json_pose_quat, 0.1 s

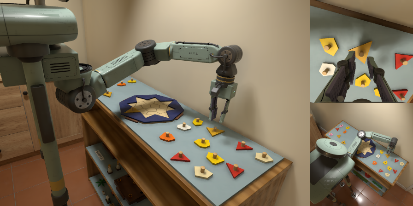R 694 -284 84, -1 0 -100, 28 -96 -1, 26. Base. Camera 71 -745 457, 52 75 -41, 84 -55 5
{"arm": {"position": [0.694, -0.284, 0.084], "rotation": [0.002, -0.990, -0.140, 0.002], "gripper": 0.026}, "base": [0.000, 0.000, 0.000]}

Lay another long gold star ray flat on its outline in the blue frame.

{"arm": {"position": [0.695, -0.284, 0.076]}}
